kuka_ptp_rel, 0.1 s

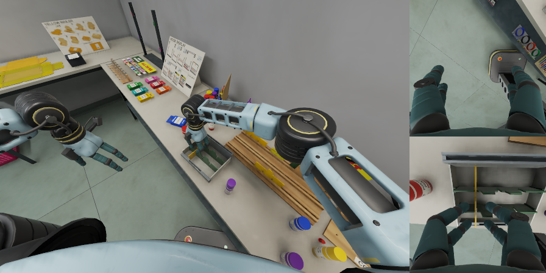R joints 88 -10 -105 58 -84 76 12, 475 100 80, -1 -1 -100, -57 -82 1, 27, tips 19 -22 131, 19 21 131, -19 20 131, -19 -19 131. L joints 87 107 -85 136 -88 91 -62, 299 389 180, 0 0 -100, 0 -100 0, 112, tips 19 66 131, 19 -66 131, -19 -66 131, -19 66 131. Torso joints 663. Base. Camera 128 14 597, 62 9 -78, 15 -99 0

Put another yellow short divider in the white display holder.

R: PTP_REL {A1 0.43, A2 2.47, A3 0.10, A4 1.92, A5 -0.15, A6 0.07, A7 -4.41}
R: GRIP(28.7)
